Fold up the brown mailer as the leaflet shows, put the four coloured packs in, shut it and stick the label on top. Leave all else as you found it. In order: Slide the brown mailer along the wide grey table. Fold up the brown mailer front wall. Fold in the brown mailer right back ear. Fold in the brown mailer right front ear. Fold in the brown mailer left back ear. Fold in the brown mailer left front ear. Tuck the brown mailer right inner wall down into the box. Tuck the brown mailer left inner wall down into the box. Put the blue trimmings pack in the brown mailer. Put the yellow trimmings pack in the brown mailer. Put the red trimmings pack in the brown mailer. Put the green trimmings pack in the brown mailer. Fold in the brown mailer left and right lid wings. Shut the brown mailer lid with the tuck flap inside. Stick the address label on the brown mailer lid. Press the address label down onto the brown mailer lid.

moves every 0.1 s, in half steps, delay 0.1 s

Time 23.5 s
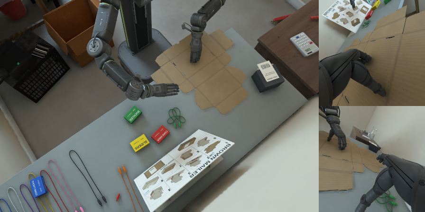C571 R511766367528593524595469507081t520473593i518611589m503612591r489611588l474605569e432739409 L554789434500600496505504600081t512511603i518411604m503410605r490410602l476412585e598754521

Rt541584478i504507494m500515495r497507497l495498502
Rt502586465m500512495r497506497l493498502 Lt502498501
Rt480561471
Ri500501499m500500501r499502498
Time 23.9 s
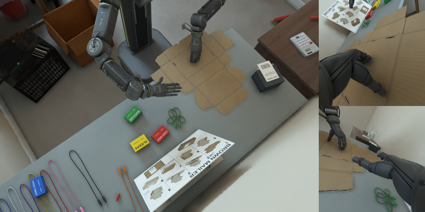C571 R511766367528593524595469507056t572555577i522618583m503627586r486619584l469604571e432739409 L554789434500600496505504600081t512511603i518411604m503410605r490410602l476412585e598754521

Rt489508498i501498503m500492508r499500500 Lt502497501
Rt494496508i502492508m500455520r501478515l500493507
Rt491488514i502481515m501416501r504433513l505461516
Rt483484514i501479515m501418464r506414480l513433498
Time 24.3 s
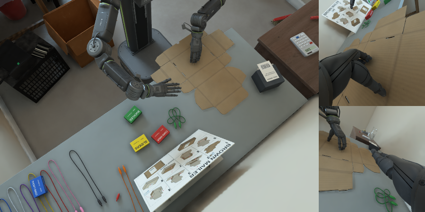C571 R512766367528593524595469507019t550584565i523617586m503615597r485616587l467602573e432739409 L554789434500600496505504600081t513511603i518411604m503410605r490410602l476412585e598754521

Rt481486509m501452452r505438451l514439468
Rt486492505l516470461
Rt493496501i500494502l506495476
Rm500500494l500500492
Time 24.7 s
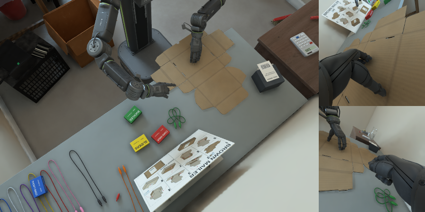C571 R512766367528593524595469507000t530568579i524596600m505533560r492531555l482532556e432739409 L554788434500600496505504600081t513511603i518411604m504410605r490410602l476412585e598754521

R503500500502500499500t500498501i500497501r500500498l500500497 L500510503499498498500t501496501
R507504499503504495500t500499500 L498510504488498492500
R512508498507508492500t500499500l500500498 L496510508475498482500m499501501
R516512500508512488500m500500499 L496510511466500476500t502495502
